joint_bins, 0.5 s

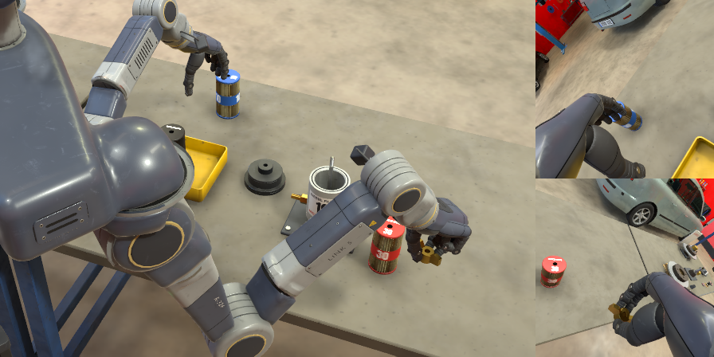R joints 9 28 6 101 2 -92 -7, 531 -286 244, 0 0 -100, 99 -12 0, 14, tips 16 32 124, 23 60 125, 6 61 125, -10 43 56, -22 42 51. L joints 14 33 18 75 5 -73 -23, 575 394 153, -1 -1 -100, -99 -15 1, 80, tips 15 1 124, 21 -94 126, 4 -94 125, -13 -95 121, -27 -95 107. Torso joints 680. Base. Camera -201 -782 1145, 47 57 -67, 79 -61 4

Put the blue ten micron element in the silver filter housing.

128 128 128 129 128 128 128 0 127 128 128 128 128 128 128 128 128 128 128 128 128 128 128 135 185 125 31 88 177 177 214 128 128 128 128 128 128 128 128 128 128 128 128 128 128 128 128 128 128 128
